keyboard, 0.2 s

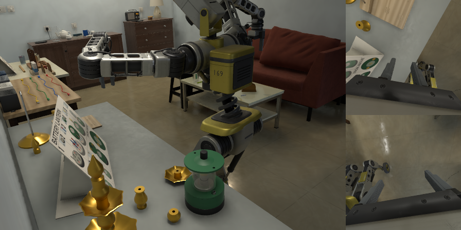R 475 339 1648, 0 100 0, 73 0 69, 110. L -329 372 1238, 0 100 0, 72 0 69, 42. Base. Camera 614, -2 41 91, 100 6 0

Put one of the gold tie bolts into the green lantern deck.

B 31 -2 -4.2
